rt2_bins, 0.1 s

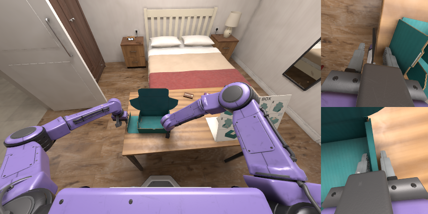R 531 -65 25, 54 -10 -84, 1 -99 12, 28. L 514 267 21, 0 -2 -100, 1 -100 2, 44. Base. Head 0 52. Camera 121 2 716, 62 0 -79, 0 -100 0

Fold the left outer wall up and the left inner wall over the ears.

0 128 128 128 128 128 128 180 128 126 133 114 128 128 133 128 128 128 128 128
